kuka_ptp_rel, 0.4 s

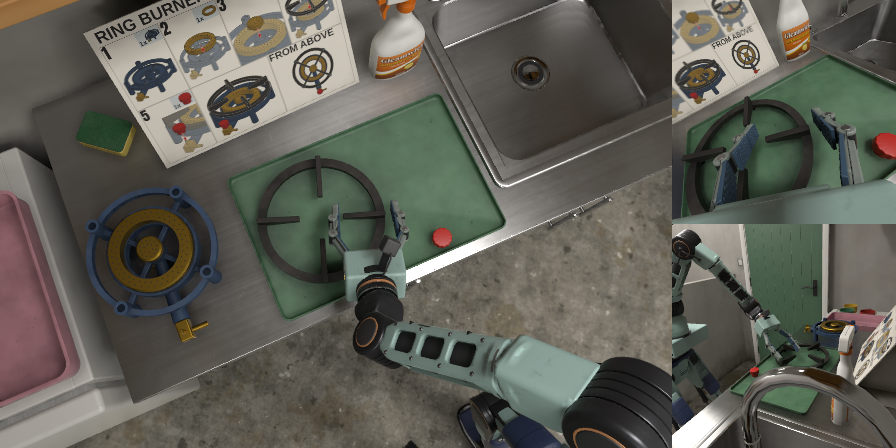R joints 19 37 34 119 60 -51 137, 646 -43 981, 72 -40 -57, -49 -87 0, 93. Torso joints 370. Base. Camera 467 139 1983, 18 -12 -98, -55 -84 0

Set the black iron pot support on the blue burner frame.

PTP_REL {A1 -0.91, A2 4.38, A3 -1.27, A4 -0.58, A5 -3.86, A6 -2.17, A7 3.25}
GRIP(90.0)
